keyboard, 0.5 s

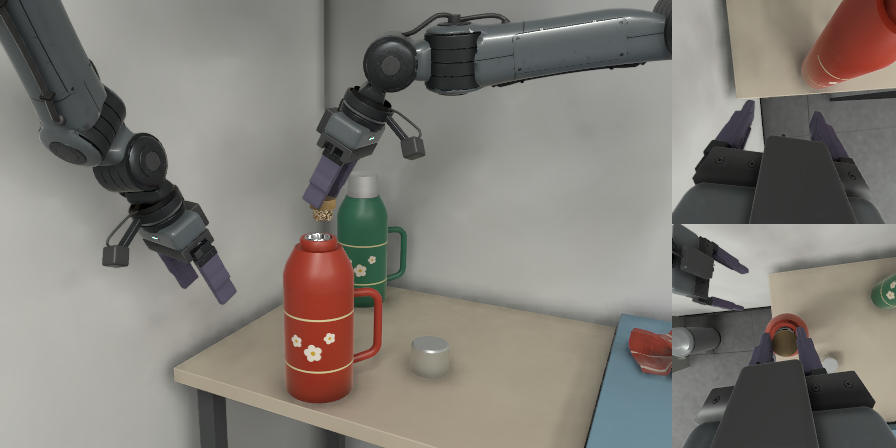R -20 172 860, -44 87 20, 41 0 91, 35. L -185 296 824, 32 88 35, 73 0 -68, 80. Base. Camera 475, 0 24 97, 100 0 0

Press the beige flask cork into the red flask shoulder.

R> a7 f9 w1 x10
